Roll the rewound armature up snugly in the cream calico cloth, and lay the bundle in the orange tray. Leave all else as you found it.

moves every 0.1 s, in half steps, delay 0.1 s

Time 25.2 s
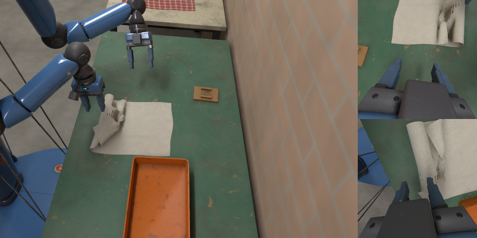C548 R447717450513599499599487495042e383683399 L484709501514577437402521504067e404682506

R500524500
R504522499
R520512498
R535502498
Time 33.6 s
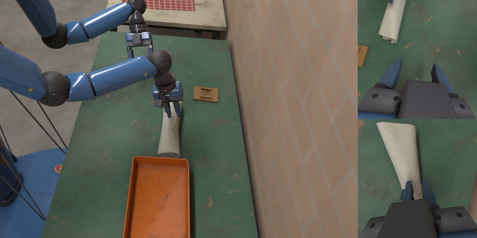C548 R515716447526597498596474496029e427663415 L484709501513577437402521504067e404682507

R492496500498500501536
R500500500
hold
hold
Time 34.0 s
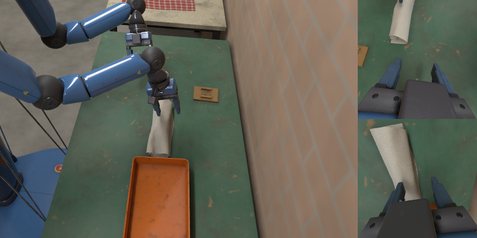C548 R511714448526596498596473496065e424665414 L483709501514577437402521504067e404682506

hold
hold
hold
hold
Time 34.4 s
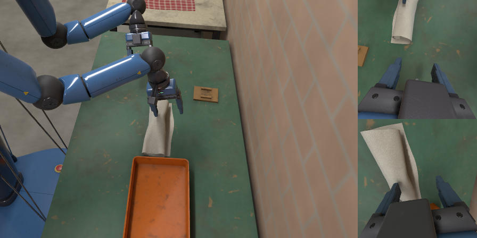C548 R511714447526596498596474496080e424665414 L483709501514577437402521504067e404682506

hold
hold
R482502501500500500460
R459506502500500500460
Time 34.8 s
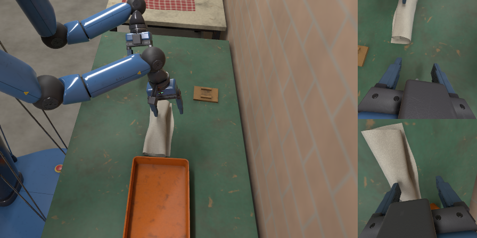C548 R511714448526596498596474496080e424665414 L483709501514577437402521504067e404682506

R436510502500500500460
R421516502500500500460
R424528504500500500465
R438538503
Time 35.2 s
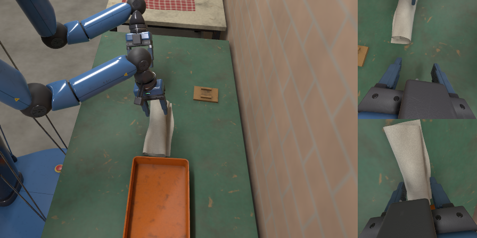C548 R498716448526596498596473496047e413672412 L483709501514577437402521504067e404682506

R465542502
R496538499
R533514499
R562488498
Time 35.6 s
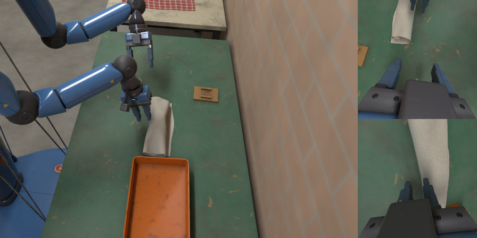C548 R490725448526596498596473496026e406676409 L483709501514577437402521504067e404682506

R574484497
R574492497
R570498496
R568500497
